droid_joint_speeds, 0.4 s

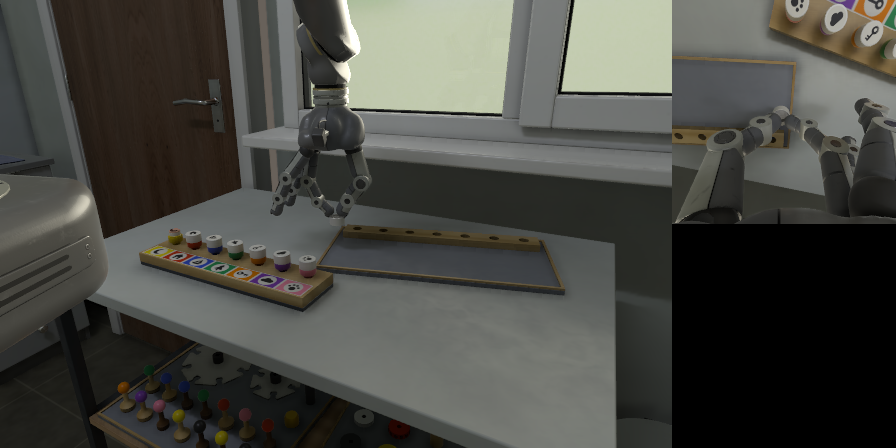R joints 32 44 25 96 -39 53 -100, 626 -137 101, 0 -1 -100, -2 100 -1, 4, tips 0 -16 176, 30 100 174, 0 11 179, -30 98 175. Torso joints 768. Base. Camera -116 -360 351, 90 27 -35, 28 -96 -2

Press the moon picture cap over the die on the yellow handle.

[-0.34, -0.18, 0.03, 0.33, 0.04, -0.17, 0.51, 1.00, 0.000, 0.000, 0.000, 0.000, -0.007, 0.003, 0.000, 0.000, 0.000, 0.000, -0.005, 0.000, 0.000, 0.000, 0.000, 0.000]
